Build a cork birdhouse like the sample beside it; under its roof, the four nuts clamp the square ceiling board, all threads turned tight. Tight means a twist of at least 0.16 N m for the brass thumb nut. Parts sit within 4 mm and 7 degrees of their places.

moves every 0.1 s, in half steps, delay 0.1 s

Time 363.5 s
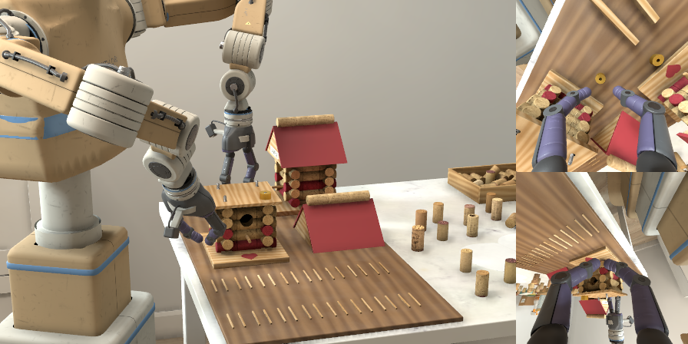C516 R473631616518579558406497534004t500489646i500510646e450554525 L488637692500600501553500585032t500525646i500476646e496537734

R497504515 L496516499500494500500
hold
hold
hold
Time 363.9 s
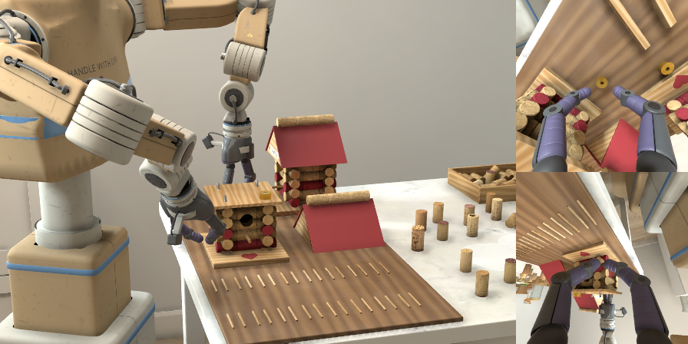C516 R473632619520577561405500531004t500489646i500510646e450556526 L488640691500600501550500587032t500525646i500476646e496539734

hold
hold
hold
R496498499
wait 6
L498510500
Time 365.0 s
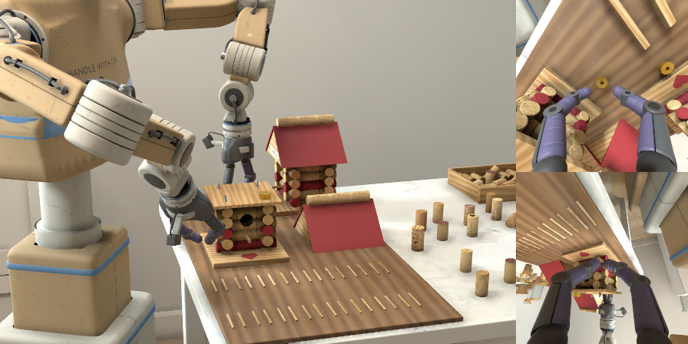C516 R473632618520577561405500531004t500489646i500510646e449556525 L488640691500600501550500587032t500525646i500476646e496539734

L500524498
L500534498
L498534500
L498530500
